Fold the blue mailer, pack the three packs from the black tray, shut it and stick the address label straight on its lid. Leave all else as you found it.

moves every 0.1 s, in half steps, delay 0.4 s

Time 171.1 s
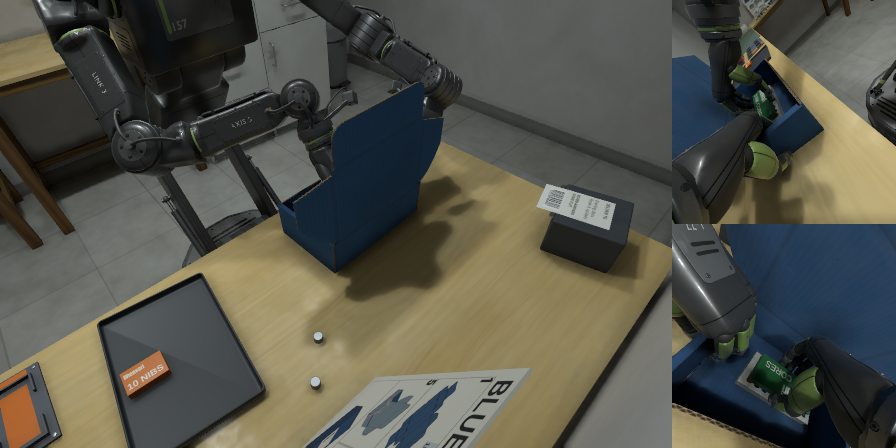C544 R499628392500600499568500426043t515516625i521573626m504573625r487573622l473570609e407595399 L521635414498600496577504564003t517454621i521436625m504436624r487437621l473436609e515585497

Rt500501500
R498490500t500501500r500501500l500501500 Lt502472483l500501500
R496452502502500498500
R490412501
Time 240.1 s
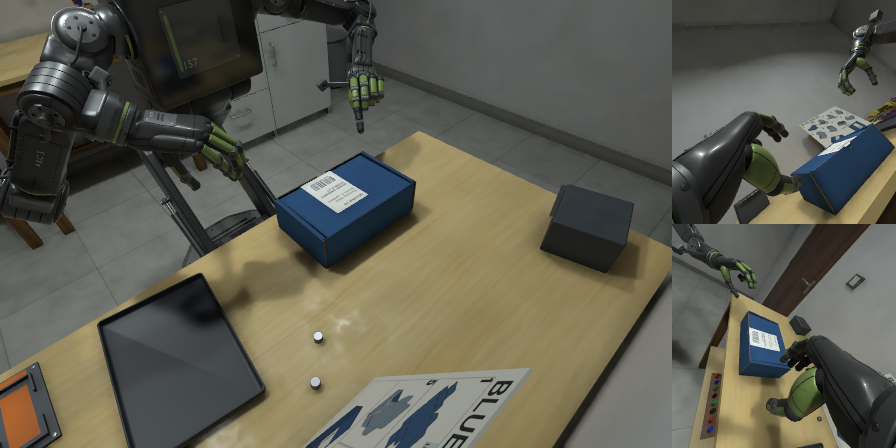C544 R444593377525597505594474520062t515508624i521585625m504585625r488586622l473585610e359605381 L506608442502543410500590543062t515492624i524415625m506414625r490459565l479461560e510592568

hold
hold
hold
hold
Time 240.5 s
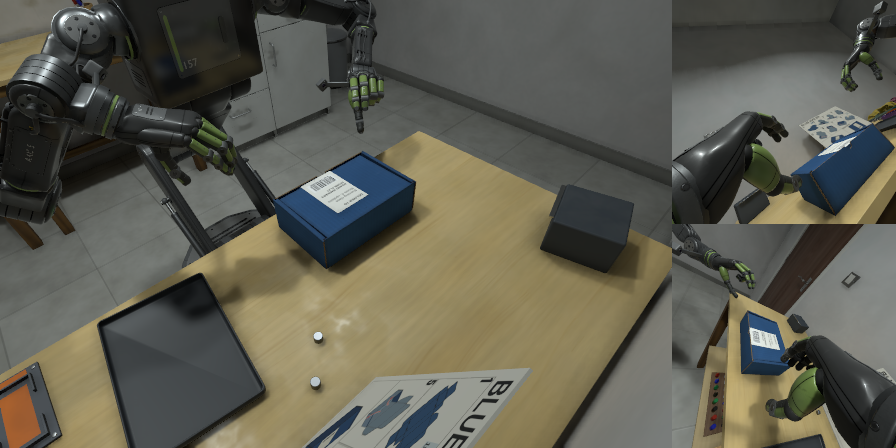C544 R442592377525597505595474519063t515508624i521585625m504586625r488586622l473588609e357605381 L506608442502543410500590543062t515492624i524415625m506414625r490459565l479461560e510592568

hold
hold
hold
hold
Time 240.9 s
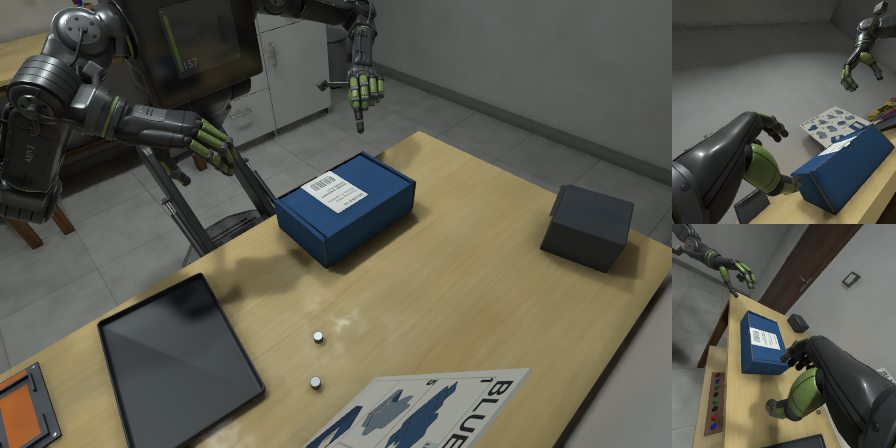C544 R442592377525597505595474519063t515508624i521585625m504586625r488586622l473588609e357605381 L506608442502543410500590543062t515492624i524415625m506414625r490459565l479461560e510592568

hold
hold
hold
hold
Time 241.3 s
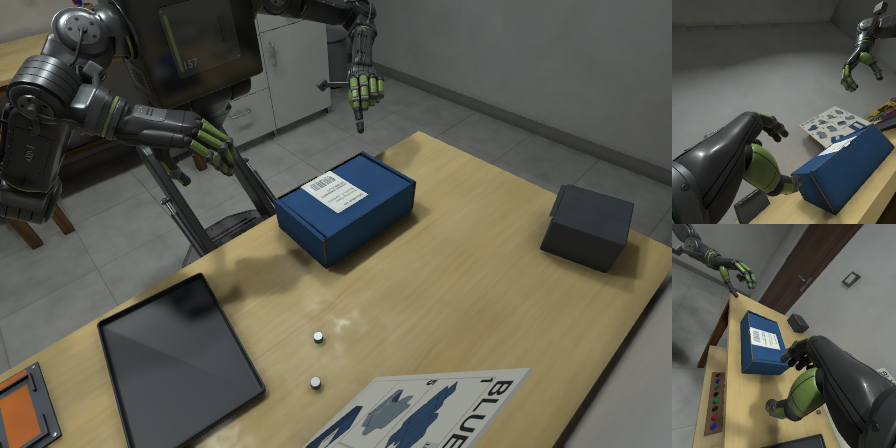C544 R442592377525597505595474519063t515508624i521585625m504586625r488586622l473588609e357605381 L506608442502543410500590543062t515492624i524415625m506414625r490459565l479461560e510592568

done
